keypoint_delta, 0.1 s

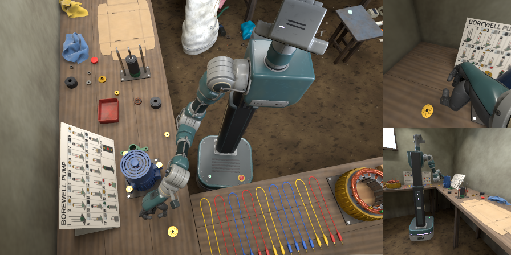R -113 1081 121, 8 87 -49, -99 0 -15, 11, tips 17 29 106, 17 65 108, 6 44 74, -10 40 66, -21 39 60. Base. Camera 2036, 2 90 43, 100 -3 0

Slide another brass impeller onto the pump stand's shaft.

R532545490492499497482499503t500500500i500500500m499500500r500500500l500500500 B500500500
